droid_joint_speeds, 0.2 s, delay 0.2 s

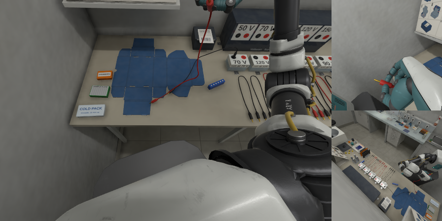R joints 45 52 102 -54 97 -144, 323 -199 432, -57 70 -43, 79 62 -5, 0, tips 18 34 107, 19 54 109, 7 45 62, -10 44 55, -22 42 50. Torso joints 303. Base. Head -20 60. Camera 86 -28 581, 41 -17 -90, -34 -94 2

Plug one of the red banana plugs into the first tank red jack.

[0.07, -0.13, -0.10, -0.10, 0.11, 0.06, 1.00, 0.000, 0.000, 0.000, 0.000, 0.000, 0.000, 0.000, 0.000, 0.000, 0.000, 0.000, 0.000, 0.000, 0.000, 0.000, 0.097, 0.000, 0.000, 0.00, 0.00, 0.00]
